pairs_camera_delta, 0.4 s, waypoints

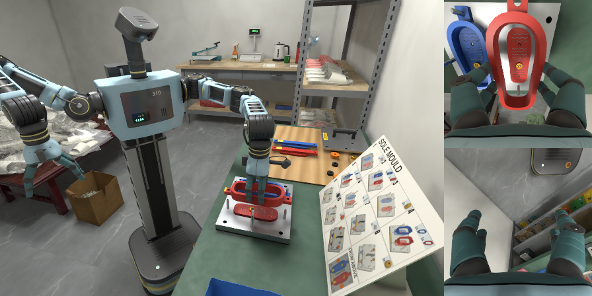R -488 98 700, 3 88 48, 83 -29 47, 112, tips 19 -66 131, 19 66 131, -19 66 131, -19 -66 131. L 111 135 753, 3 88 48, -29 47 -83, 69, tips 18 41 131, 19 -44 131, -19 -41 131, -19 39 131. Base. Camera 603, -3 -88 -48

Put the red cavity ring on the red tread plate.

R: position x=+1 y=-1 z=+0 rotation rx=-0.1 ry=+0.0 rz=+0.0 | L: position x=-3 y=+17 z=+6 rotation rx=-0.3 ry=-0.1 rz=+0.1 grip=-15 thumb thumb_x=+0 thumb_y=-29 thumb_z=-6 index index_x=+0 index_y=+45 index_z=-12 middle middle_x=+0 middle_y=+44 middle_z=-13 ring ring_x=+0 ring_y=-41 ring_z=-12 | base forward=+0 left=+0 turn_left=+0.0
